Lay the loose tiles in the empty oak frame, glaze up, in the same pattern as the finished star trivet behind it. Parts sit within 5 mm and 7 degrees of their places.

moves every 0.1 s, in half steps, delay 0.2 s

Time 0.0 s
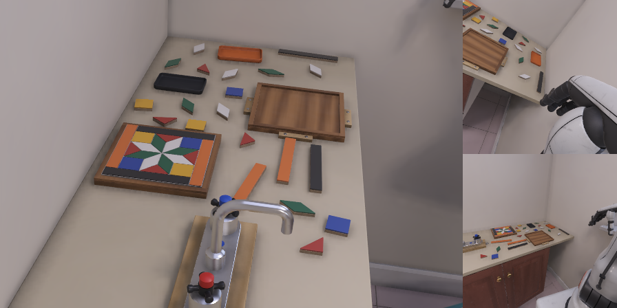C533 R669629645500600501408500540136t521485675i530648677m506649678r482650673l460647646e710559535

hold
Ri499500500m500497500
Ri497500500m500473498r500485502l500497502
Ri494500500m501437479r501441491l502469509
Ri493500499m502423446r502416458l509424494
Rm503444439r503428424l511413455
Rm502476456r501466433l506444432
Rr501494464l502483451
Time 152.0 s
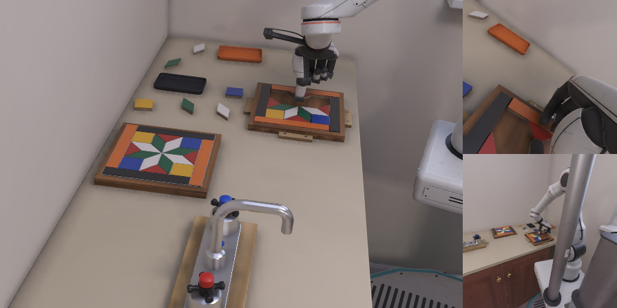C533 R556686619498600501518500598015t524540655i524593656m509562605r486557593l469556585e639562574

R470460504500498500500i499507500r500500501
R438464507500496500500
R414472509500496497500
R402486511500496497500
R401498512500494500500
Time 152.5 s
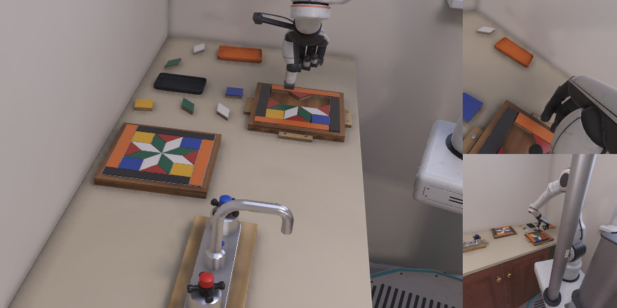C533 R544677620499600501516500599027t523533655i523600657m509562605r486557594l469556585e634564574

R399508514
R404518513500496503500
R417532510500496503500
R441540508500496503500
R470540504
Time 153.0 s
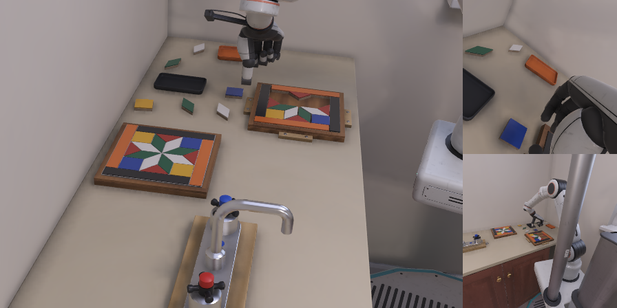C533 R517681624501600500512500599027t523533655i523600657m509562605r486557594l469556585e612575577

R488534502
R498520501
hold
hold
hold
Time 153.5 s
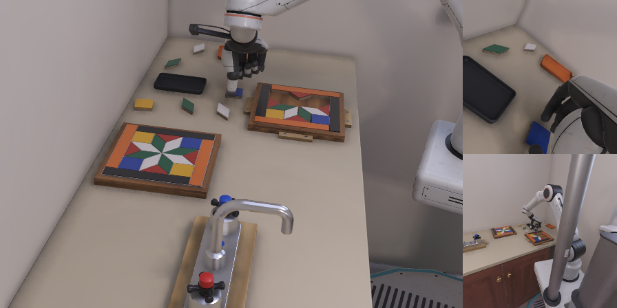C533 R513688624499600500511500599027t523533655i523600657m509562605r486557594l469556585e606579578

hold
R503508500
R503518500t500506500i500497500
Rt501508500i501495500
Ri501495500
R503498500i501495500
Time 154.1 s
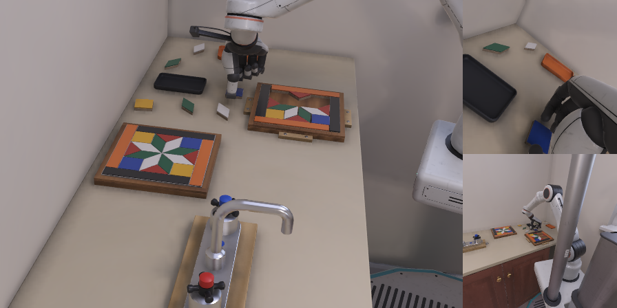C533 R513691624499600500511500599024t523535655i523599657m509562605r486557594l469556585e606580578

Rt500500499i500497499m500500499r500500499
Rt500506497i501492497m500500496r500500496l501501497
Rt501511495i502488494m500499495l501501496
Rt501513496i502488495m500500495r500500496
Rt501514495i502486495m500500495r500500496l501501496
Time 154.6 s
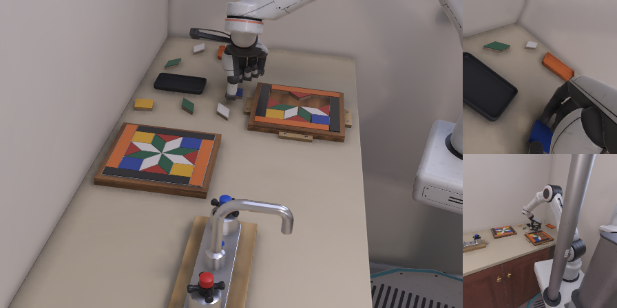C533 R513691624499600500511500599020t524537655i524596656m509561601r486557590l470556581e606579578

R501490502m500500496r500500496
R503480500m500500496r500501496l501501497
R509464498m500500496r500501496l500501497
R519452497
R543450493500502500500m500500496r499501496l500501497
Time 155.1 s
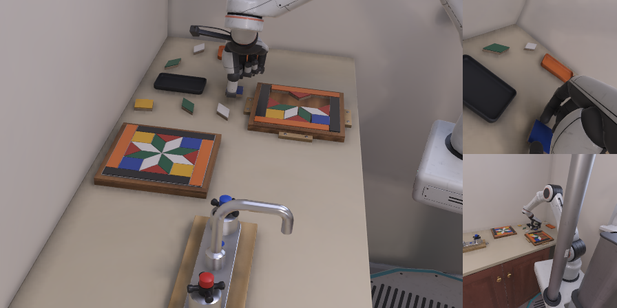C533 R513687624499600500511500599020t524537655i524596657m509562595r486558585l470558577e608578578

R571458488
R588474484500504500500m500501497r499501497l500501497
R591490484
R581508485499504498500m500502498r500502498
R568518488
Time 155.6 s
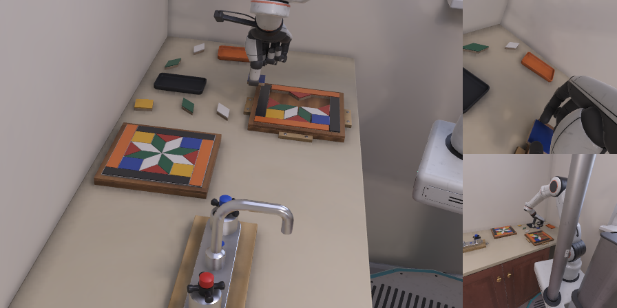C533 R531679621498600500513500599020t524537655i524596657m509563591r486559581l469559573e624568575

R545524491500504497500
R526524497
R510516499
R504504502499500498500
R501498502
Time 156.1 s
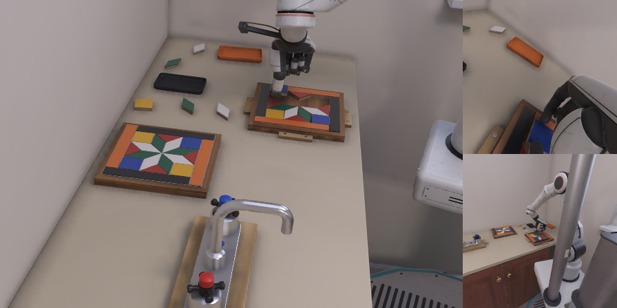C533 R541684618499600500515500599021t524537655i524596657m509564589r486560580l469559572e629565574

hold
hold
R503502500501500502500
R503506500503500503500
R503508500
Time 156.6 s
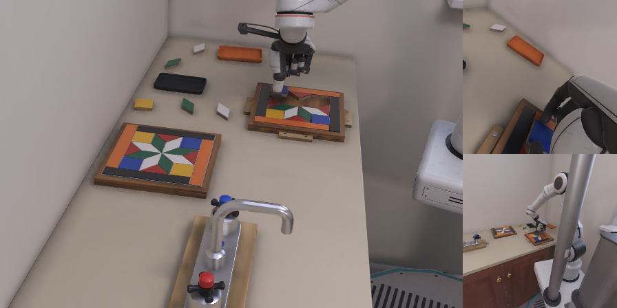C533 R541685619499600500515500599021t524537655i524596657m509564589r486560580l469559572e629566575

R501508502
R498506504
R498502507500498500500t501511497i502490496
Rt500504499i500496499
Rt500499500i500501500
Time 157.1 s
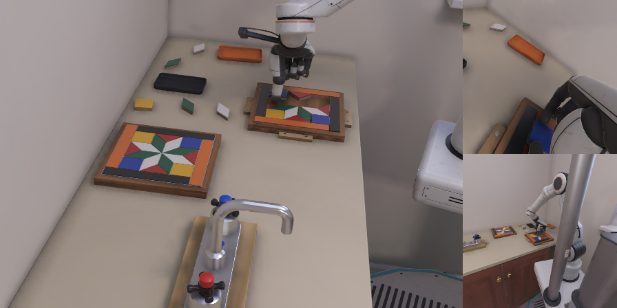C533 R541687619498600501515499599021t524537655i524596657m509564589r486560580l469559572e627566575

Rt500498500i500502500
Rt500497500i500503500
Rt499496500i499505500m500499502r500499502l500499502
Rm500499508r500496504l500500504
Ri500502500m500497511r500498508l501497507
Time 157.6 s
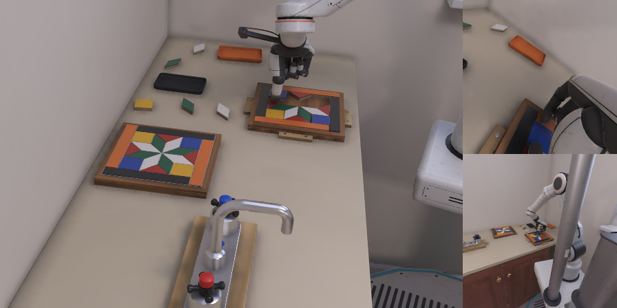C533 R541687619498600501514499599025t524535655i524599657m509564590r486560580l469559573e628566575

Rm500498510r500499506l501498504
Rm500500508r500500504l501497507
Ri500499499r500500503l501499506
Rm500501503r500500503l501498504
Rr500500503l501500502
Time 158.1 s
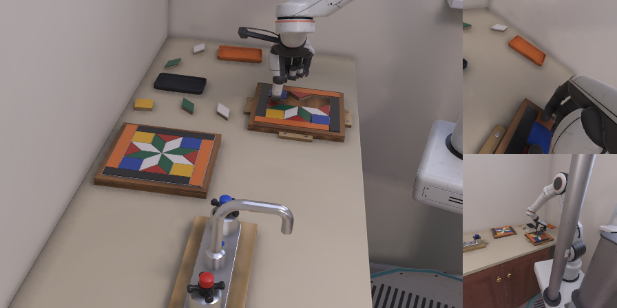C533 R541687619498600501514499599027t523533655i524601657m509562604r486557589l470556582e628566575

Rr500500503l500500501
Rr500500503
hold
R503490500m500500501
R500480503t501505499i500498500
R492468515500494500500t501507499i500495500
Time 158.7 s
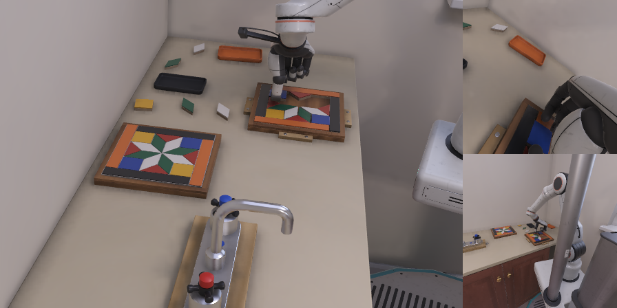C533 R541687619498600501514499599027t523533655i523600656m509562605r486557593l469555585e628566575

R479464531500488497500t501506500
R461468553499480496500i501495500
R447476573499474493500t500502500
R440484581501470494500t500499500i500500501
R440490581501468494500t500502499i500496499m500500498r500500499l501500499
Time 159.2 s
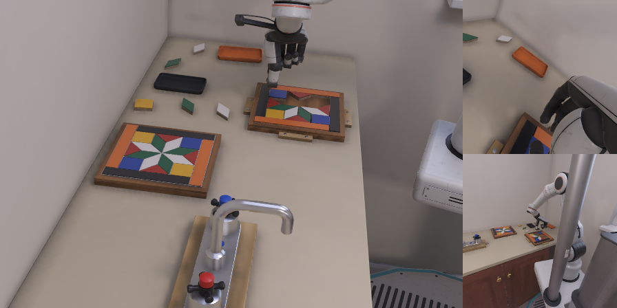C533 R534679628501600501503499600018t524539655i524594656m509562606r486557593l469555585e626567578

R440492581502468496500t500499500i500499500m499500500r500500501l501500500
R439494583502468496500t500503499i500496499m500500499r499500500l500500499
R442498580503470495500t501508497i502492497m500500496r500501496l500501497
R439498583505470496500t500501500i500501500m500500501r500500501l500500501
R439500580503470497500t500498501r500500501l501500501
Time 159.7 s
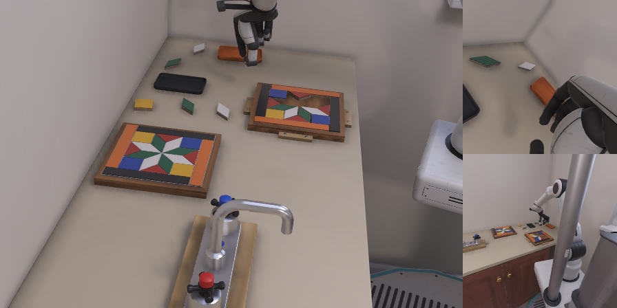C533 R518677650508600502474501597014t524541654i525591656m509562605r486557593l470555584e615574588

R440502581504468499500m500500503
R440506581506468498500
R440508581506470498500
R440514578506470498500
R444518576506470498500
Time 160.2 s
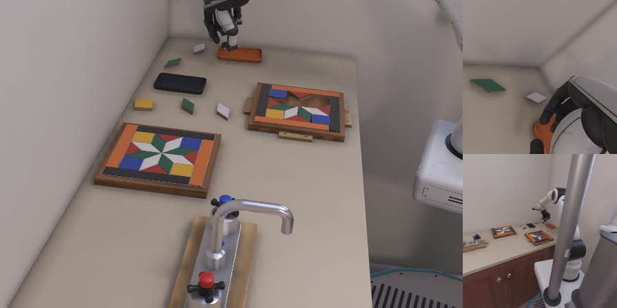C533 R500678675514599508445501584015t524541654i525593656m509562605r486557593l470556584e603588600

R450526568504474499500
R459534557504480502500
R476536533504486502500
R487530516
R495518504
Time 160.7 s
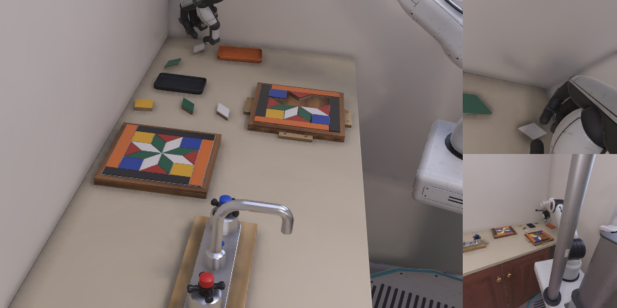C533 R489684691515598514429501571015t524541654i525593656m509562605r486557593l470556584e594606610

hold
hold
hold
hold
hold
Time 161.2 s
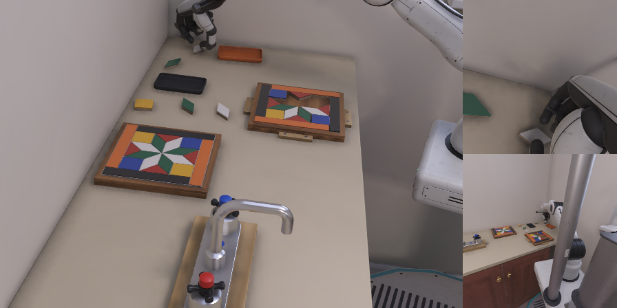C533 R488688692514598515428499570015t524541654i525593656m509562605r486557593l470556584e594607611

hold
R500498497
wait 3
R503508497
R503518497t500506500i500498500
R502514499t500508500i500496500
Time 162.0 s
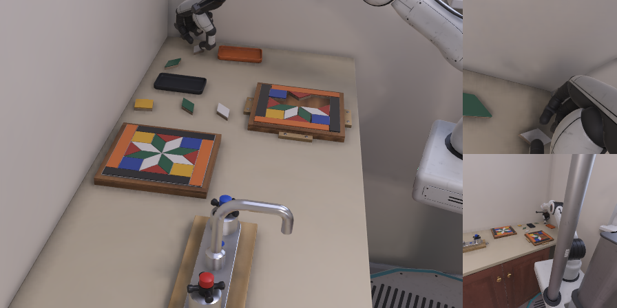C533 R487688692514598515428499570015t524541654i525593656m509562605r486557593l470556584e594607611

hold
R502496499t500503500i500499500
Rt500500499i500497499m500500499l500500499
Rt501503497i501493497m500500496r500500496l500500497
R502496499t501506496i502491496m500499495l501500496
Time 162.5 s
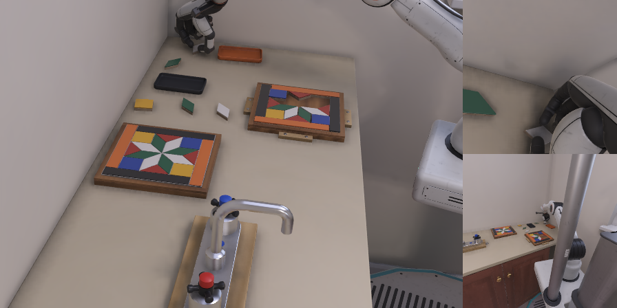C533 R488690692514598515428499570009t524546655i524592657m509562605r486557593l470556584e594608611

R502490499m500500495r500500496l501501496
R503480497500498500500t500509497i501491497m500500495r500500496l501501496
R509464489500494500500m500500496r500501496
R519454476500488500500m500500496r500501496l500501497
R535452455500478500500m500500496r500501496l500501497
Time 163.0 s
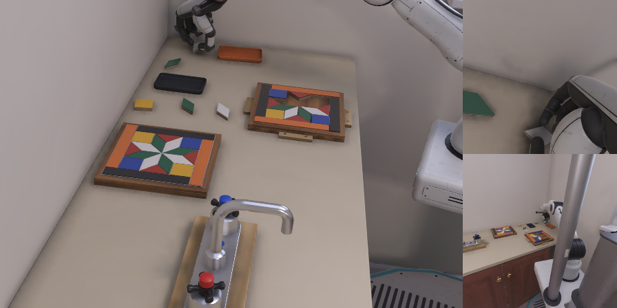C533 R488687691514598515427500568010t524545655i525590657m509562597r486557587l470557578e595605610

R548462436500470500500
R553472427498466501500t501509496i502491496m500500496r500501496l500501497
R555482423497464500500
R558488423497464500500m500501497r499501497l500501497
R558490423497466500500
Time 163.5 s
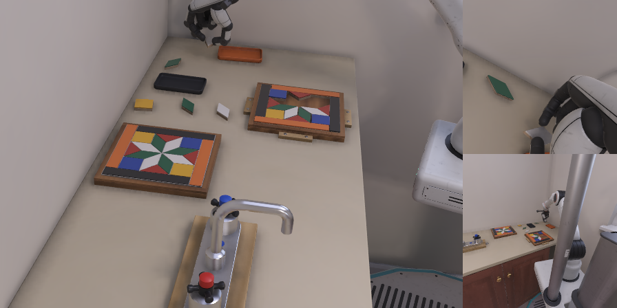C533 R499678674508598520411498546010t524545655i525590657m509562592r486559582l469558574e610582601

R558492426496466498500m500502498r499502499l500501499
R555496425496464498500
R555498425496464498500
R556498424496464498500
R555498425496464498500
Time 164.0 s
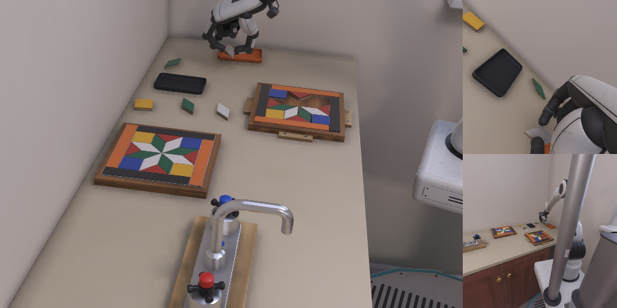C533 R515676652501597522401498511011t525545655i525590657m509564589r485560580l469560572e626569592

R555500425496464498500
R556500424496462498500
R556502424496462498500
R555504425496464498500
R555506425496464498500
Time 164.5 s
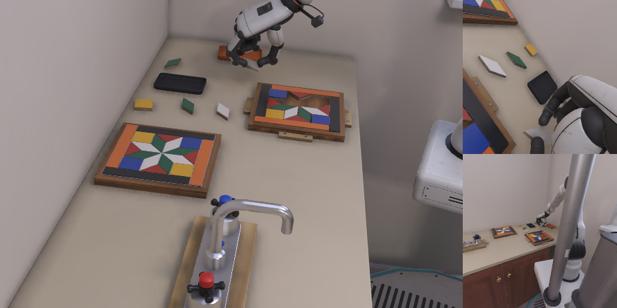C533 R529677632494597522403499477011t525545655i525590657m509564589r485560580l469560572e639563585

R556508427496464498500
R555510428496464498500
R550514432496466498500
R542518441497472497500
R532524457497478497500
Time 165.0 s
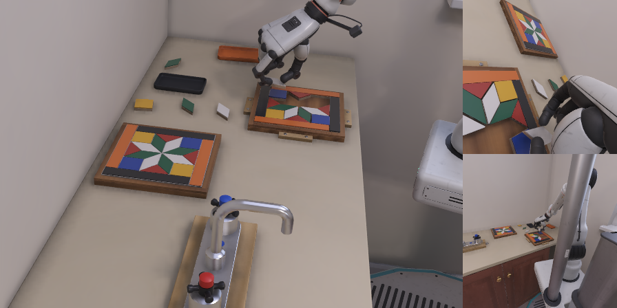C533 R542679614488597519413499450011t525545655i525590657m509564589r485560580l469560572e649560578

R519524473496486498500
R508516488
hold
R501500502500500500500
hold
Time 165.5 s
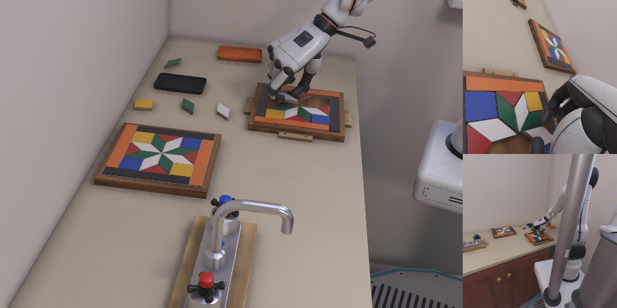C533 R546684607487598517419500441011t525545655i525590657m509564589r485560580l469560572e650560578

hold
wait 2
R501502502500498500500
R501508502501496502500
R501508502
R503504500
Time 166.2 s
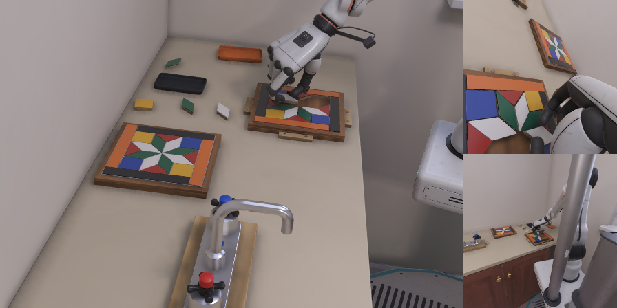C533 R546685608487598517420500440011t525545655i525590657m509564589r485560580l469560572e649560579

R499502498
R496502498t501506498i501493497r500501499
Rt500502499i500498499
Rt500499500i500501500r500499500
Rt500498500i500502500r500499500
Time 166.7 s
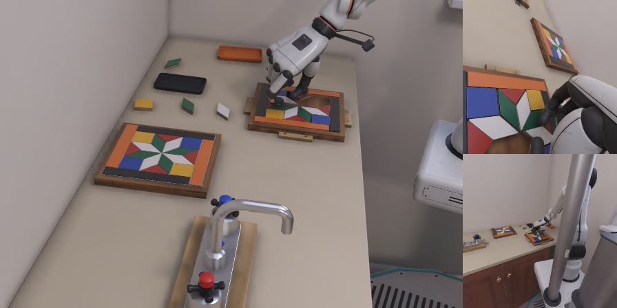C533 R545686608486598517421500439011t525544655i525590657m509564589r486561580l469560572e648560579

Rt500497500i500503500
Rm500499505r500499502l501498503
Rt500498500m500499508r500498506l500498504
Rm500499508r500499505l501497508
Rm500500509r500499509l500499505
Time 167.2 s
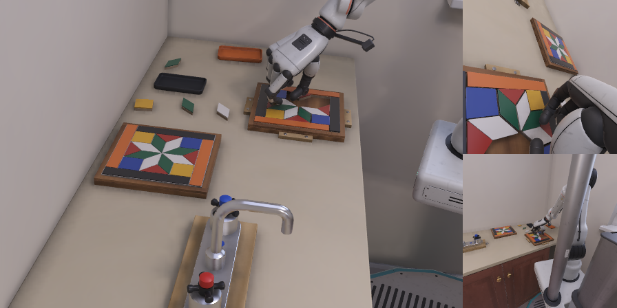C533 R545686608486598517421500439015t525541655i525593657m509563595r486558584l469558576e648560579

Ri500499500m500500508l501500504
Rm500499507r500499506l501500502
Rr500500503l501500502
Rr500500502l500500502
Rr500500502l500500502
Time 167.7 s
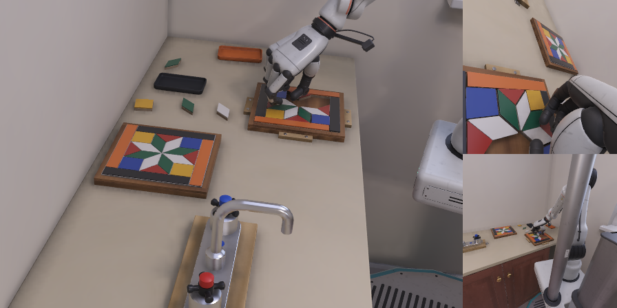C533 R545686608486598517421500439015t525541655i525592657m509561605r486557593l469557582e648560579

hold
Rl501499501
R501498502l501499501
Rl501499501
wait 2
R503490500
R498480501
R482468500499500498500
R459462495497498497500
